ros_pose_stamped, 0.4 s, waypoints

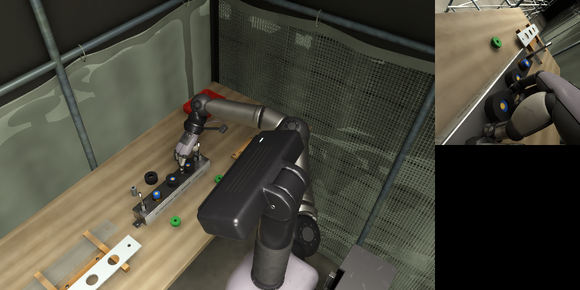R 491 -242 63, 0 -1 -100, -3 100 -1, 35, tips 13 6 105, 13 72 105, 5 36 63, -8 34 55. Base. Camera -101 347 977, 44 -55 -71, -79 -62 -1
pose: {position: {x: 0.4907, y: -0.2421, z: 0.0625}, orientation: {x: 0.015, y: -1.000, z: 0.005, w: 0.001}}
gripper: {position: 0.0352}
thumb: {thumb_x: 0.0125, thumb_y: 0.0064, thumb_z: 0.1047}
index: {index_x: 0.0128, index_y: 0.0720, index_z: 0.1055}
middle: {middle_x: 0.0051, middle_y: 0.0364, middle_z: 0.0625}
ring: {ring_x: -0.0082, ring_y: 0.0337, ring_z: 0.0551}
base: {forward: 0.0000, left: 0.0000, turn_left: 0.000}

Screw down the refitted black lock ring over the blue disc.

pose: {position: {x: 0.4912, y: -0.2395, z: 0.0629}, orientation: {x: 0.383, y: -0.924, z: -0.002, w: 0.001}}
gripper: {position: 0.0350}
thumb: {thumb_x: 0.0125, thumb_y: 0.0067, thumb_z: 0.1047}
index: {index_x: 0.0128, index_y: 0.0723, index_z: 0.1054}
middle: {middle_x: 0.0051, middle_y: 0.0364, middle_z: 0.0626}
